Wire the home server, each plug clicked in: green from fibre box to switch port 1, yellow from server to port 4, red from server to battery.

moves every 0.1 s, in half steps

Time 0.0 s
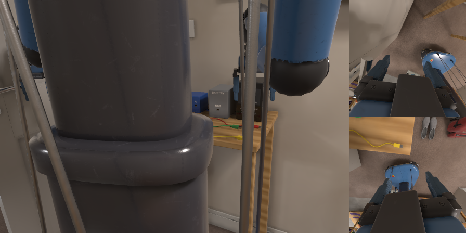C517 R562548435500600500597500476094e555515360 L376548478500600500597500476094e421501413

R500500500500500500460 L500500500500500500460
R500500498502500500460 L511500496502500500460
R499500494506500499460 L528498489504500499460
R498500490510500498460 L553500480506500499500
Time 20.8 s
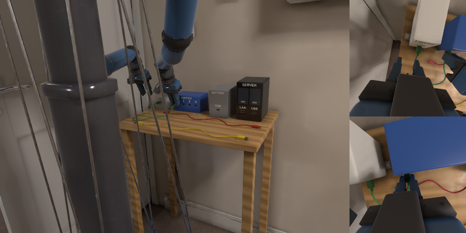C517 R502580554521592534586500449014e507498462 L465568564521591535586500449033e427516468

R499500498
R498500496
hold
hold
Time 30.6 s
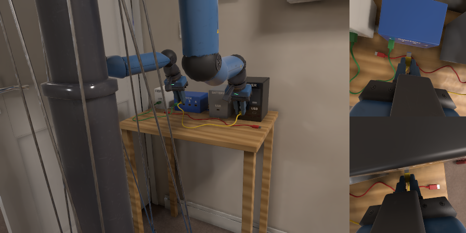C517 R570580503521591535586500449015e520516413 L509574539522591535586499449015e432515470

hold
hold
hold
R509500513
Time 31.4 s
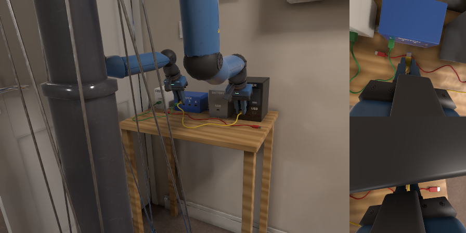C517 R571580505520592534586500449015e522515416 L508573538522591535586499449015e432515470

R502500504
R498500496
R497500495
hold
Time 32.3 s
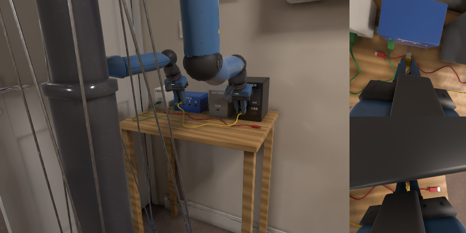C517 R571580505521591535586500449015e521516415 L509574539521591535586499449015e432515470

hold
R499496498 L502500499
R495482491 L515508494
R496466479 L529516491501500502500
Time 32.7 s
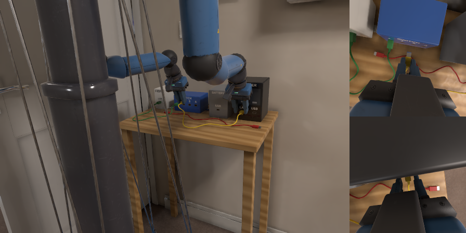C517 R571578504521591535586500449033e521516414 L510575538521591535586499449015e433515471

R506458461 L542522489
R514458445 L545524488
R514466450 L540518495
R511478465 L529512503
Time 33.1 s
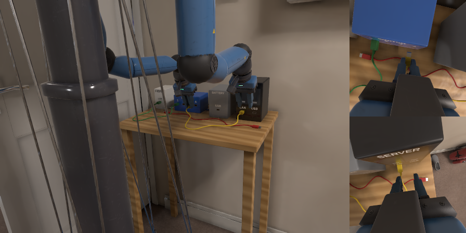C517 R573570494521591536586501449033e517516407 L519580537520591536586501449015e440514474

R507490483 L518506509
L511500512
L507500514
L508500516
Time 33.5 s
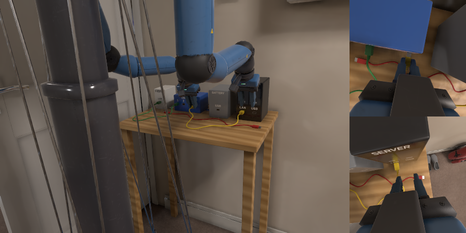C517 R574568492521591536586500449033e516516406 L522580539521591535586500449015e443514477

hold
L503500505
hold
hold
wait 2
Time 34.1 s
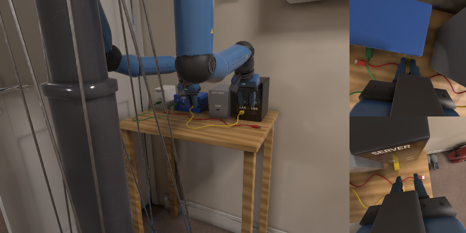C517 R574568492521591536586500449033e516516406 L523580540521591535586500449015e444513477

R501500502
hold
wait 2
L509500513
L515502524
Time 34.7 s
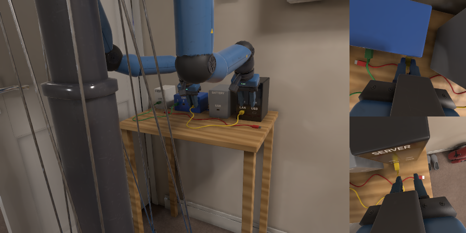C517 R574568492521591536586500449033e516516406 L523580541520592535586500449015e445513478

L514502522
L508502516
hold
hold
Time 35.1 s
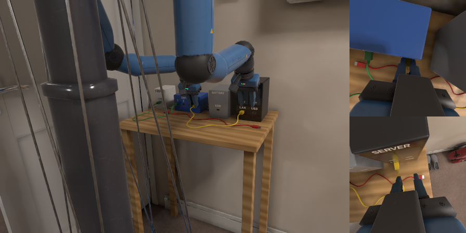C517 R574568492521591536586500449033e516516406 L524580541520592534586500449015e446513479

L503500505
L498500496
L497500495
hold
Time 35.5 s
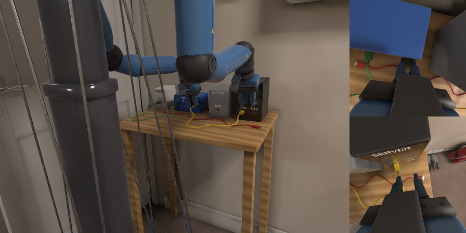C517 R574569493521591535586500449033e516516406 L524580541521591536586500449015e445513478

hold
R500500496500508500500 L499500498500500500518
R502500495500518500500 L500500500
R502502495500528500500
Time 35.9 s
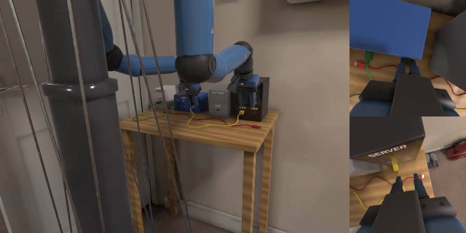C517 R574569492524591533581500441033e516516406 L524580541521591536586500449015e445513478

R503504492500536500500 L500500500
R504504491500538500500
R506504490500540500500 L500496500
R504504491500540500500 L494480492
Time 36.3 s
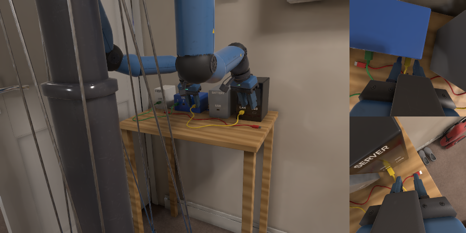C517 R576570490533591525559500419033e516516406 L524580541521591536586500449033e445513478

R504504491500540500500 L488464481
R504504491500540500500 L478454466500494500500
R504504491500540500500 L468452456500484500500
R503502492500540500500 L462468461498466501500
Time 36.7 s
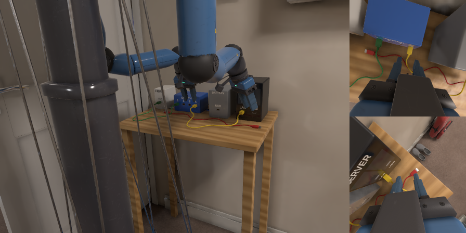C517 R576571488539591513532500405033e518516408 L518570533518591537590500457033e439515473

R503502492500540500500 L463486472498450501500
R505504493498540501500 L467498481500444500500
R506506495498540501500 L471504488500444500500
R504506495500540500500 L477506494500444500500
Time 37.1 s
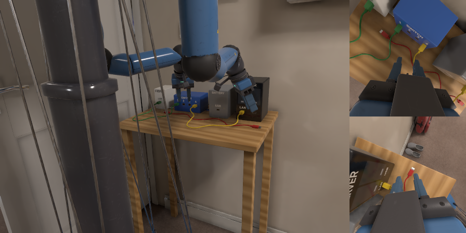C517 R578572486541591500501500400033e520516413 L511570530501591541600500498033e437515471

R505504497500540500500 L480504501500444500500
R504504495500540500500 L482502505498444501500
R504502495500540500500 L487502509498444501500
R504504498500540500500 L490504514501444502500
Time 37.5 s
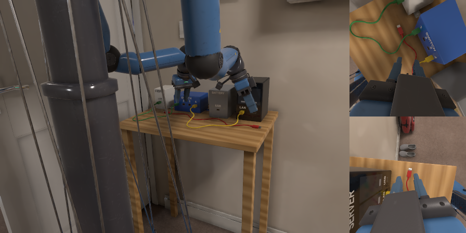C517 R579573485539591488470500405033e523515419 L507570531484591537591500540033e444514474

R504504498500538500500 L492504520501444502500
R505504497501538502500 L495502521500444500500
R504504495501536502500 L497502520499446498500
R502502499500528500500 L497502515500456500500
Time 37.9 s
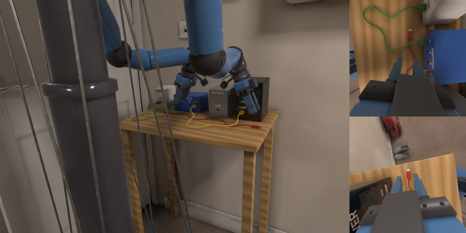C517 R579574485534592478445500417033e526514425 L506571536470591527567500574033e453510480

R500500500500518500500 L497500511500468500500
R499500498500510500500 L498500505500484500500
hold
L499500498500500500500
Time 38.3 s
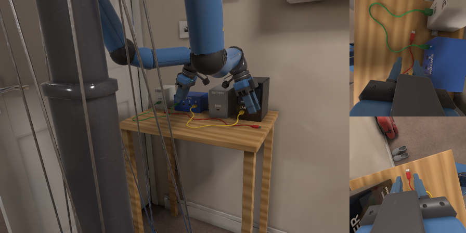C517 R579574485532591476439500421033e527514427 L506571537467591524559500581033e457509483

hold
hold
hold
R499518498500504500520
R495538496500508500500
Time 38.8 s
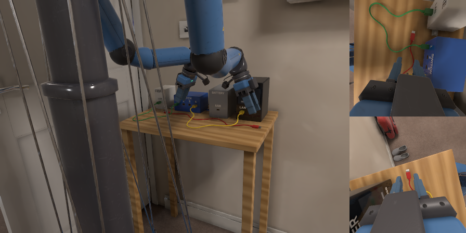C517 R579576485532591475438500421033e527514427 L506571536467591524559500581033e456509483

R495552494500510500500
R495556494500510500500
R496546497500508500500
R497530499
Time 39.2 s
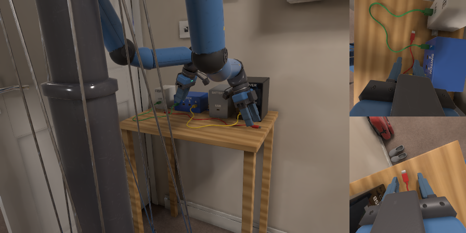C517 R578587483530591472433500426052e528513430 L506571536467591524559500581033e456509483

R498514501
hold
hold
hold
R501500497500500500460 L500498500
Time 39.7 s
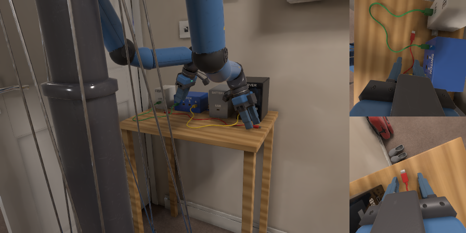C517 R578589484530591473433500426053e528513430 L506571536467591524559500581033e456509483

R502500499500500500460
R500500500500500500460
hold
hold
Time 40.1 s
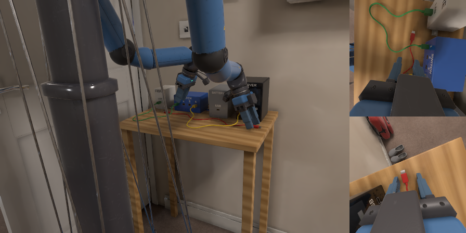C517 R578589483530591473433500426040e528513430 L506571537467591524559500581033e456509483

R500498500500500500460
hold
hold
hold
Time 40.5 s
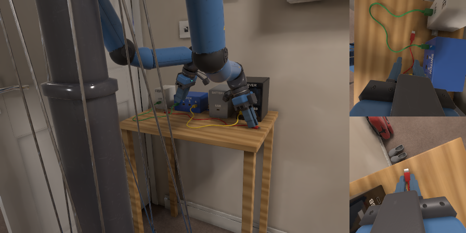C517 R578589483530591473433500426015e528513430 L506571537467591524559500581033e456509483

hold
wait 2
R511488492 L501502497
R529480482 L503504496
R551486469 L503506496
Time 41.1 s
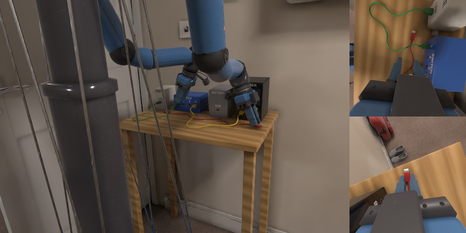C517 R581586482530592473433500426015e528513429 L506572536467591524559500581033e457509483

R568494458 L503506496
R574498452 L504506495
R573498455 L504506495
R557498466 L503504496500502500500
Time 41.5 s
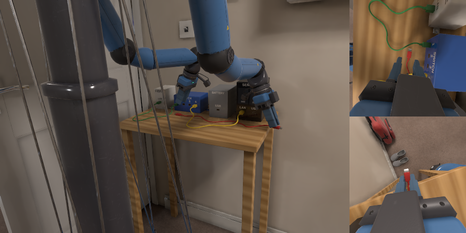C517 R597586472529592473432500426015e532513427 L507573535467591524559500581033e457509483

R536498479 L501504497
R517498489
L500500500
hold
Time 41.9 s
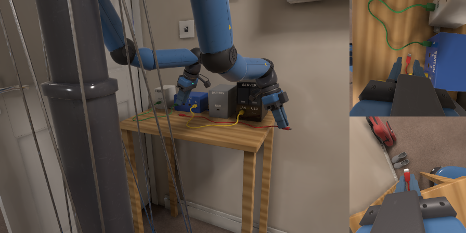C517 R602586469530591473433500426015e533513427 L507574535467591524559500580033e457509483

R500500500
hold
L500502500
L503518501
L505536502
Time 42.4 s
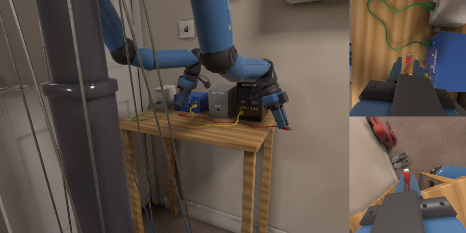C517 R602586469530591473433500426015e534513427 L508576535467591524559500580033e458508483

L509550504
L509556504
L504546503
L503530501
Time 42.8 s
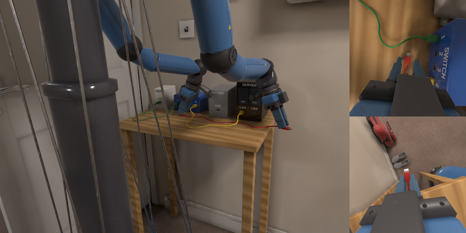C517 R602586469530591473433500426015e534513427 L509587536466591524559501580033e463506486

L503514501
L500504500
hold
hold
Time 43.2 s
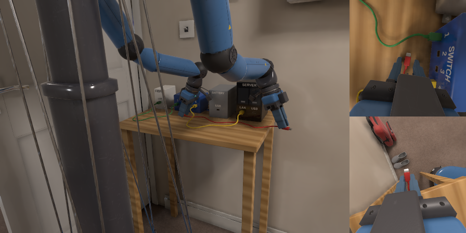C517 R602586469530591473433500426014e534513427 L509589536467591524559500580033e464505486

hold
hold
L499498498500498500467
hold
L500500500
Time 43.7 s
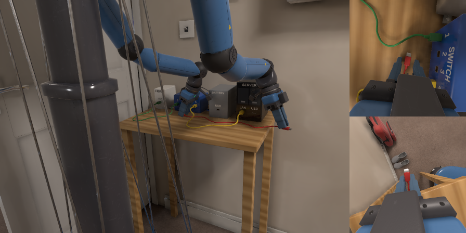C517 R602586469530591473433500426014e534513427 L509589536467591524559500581033e464505486

hold
hold
hold
hold
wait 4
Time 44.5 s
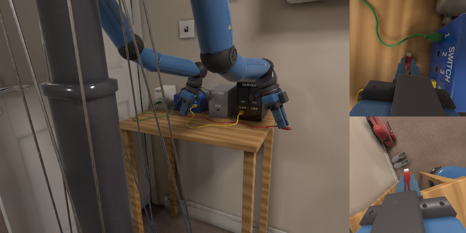C517 R602586469530591473433500426014e534513427 L509589536467591524559500581015e464505486

R490498489 L490490485
R479494477 L476480467
R469490462 L461480446
R462488452 L450482429500500500500
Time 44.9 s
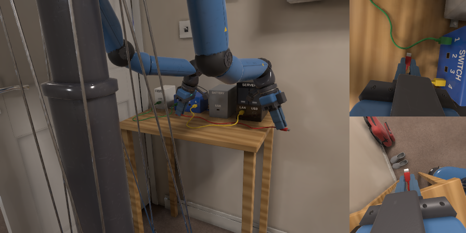C517 R597584463530591473433500426014e529514422 L503585527467591524559500581015e455510481

R457488448 L441486418
R457490448 L439490414
R458490450 L439494414
R463492454 L439494414
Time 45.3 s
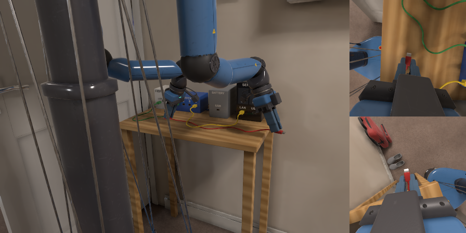C517 R588582452530591473433500426014e519516410 L490583508467591524559500581015e437515470

R473494465 L442492415500502500500
R479494477498498501500 L452488421500508500500
R490492498500486500500 L488484452498528501500
R500490518500470500500 L529478487498548501500
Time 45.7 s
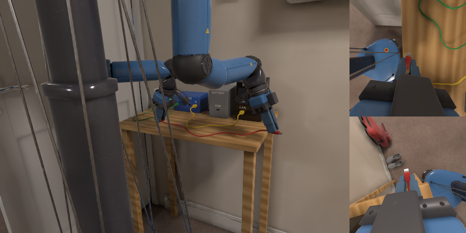C517 R584580449532591475439500421014e514515404 L484580495472591529571500570015e423516466

R505488531498456501500 L558476512498556501500
R507486539500448500500 L572478526500558500500
R504484543500444500500 L572480530500558500500
R503484541500444500500 L572482530502558499500
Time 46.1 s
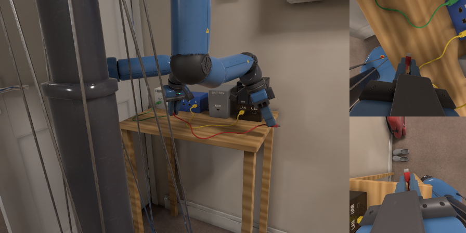C517 R586577458539591489475499403014e512515402 L500575501486591538594500533015e428516466

R501484540500444500500 L572486530502558499500
R502484542500444500500 L573488532500558500500
R502488542500444500500 L574492534500558500500
R503490544501444502500 L577496534501558497500
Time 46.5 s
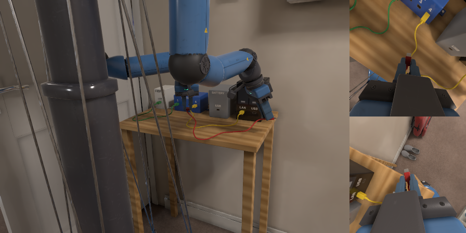C517 R586574467540591506518499402014e512515401 L516573508504591541599500489015e435515468

R503492544501444502500 L578500534501558497500
R503492544500444500500 L574502534500554500500
R501496545500444500500 L560500528500544500500
R501500545500444500500 L543500518500532500500
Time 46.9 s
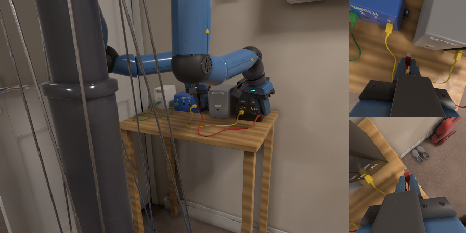C517 R586573477533592522558499418014e513515404 L531573515519591536588500453015e443514471

R501500545500444500500 L523500509500518500500
R500500543500446500500
R500500534500456500500
R500500525501468502500
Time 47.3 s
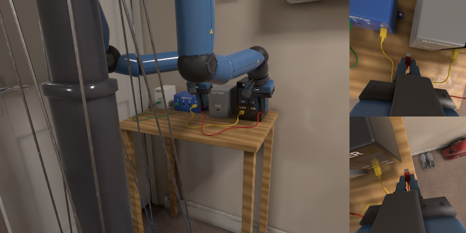C517 R586573485523592533583499445014e517516408 L533573516521591535586500449015e444514472

R500500513500482500500
hold
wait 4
R499500498
hold
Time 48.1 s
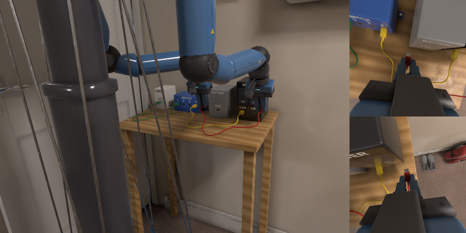C517 R586574486521592534586499449014e518516409 L533573516521591535586500449015e444514472

hold
hold
R491506509
R481516519503500501500
R476522528
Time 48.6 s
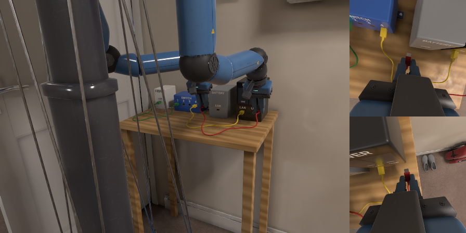C517 R584575488521592534586500449014e518516409 L533573516521591535586500449015e444514472

R474524532
R482520530
R493512526
R501504520
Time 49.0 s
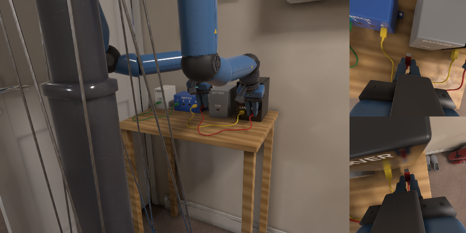C517 R580580495521591535586500449014e520516411 L533573516521591535586500449015e444514472

R507500514
R510498515
R510498515
R507498514
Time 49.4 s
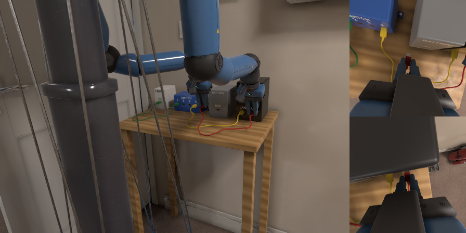C517 R581580497520592534586500449014e522515414 L533573515521591535586500449015e444514472

hold
hold
R510500515
R513500520
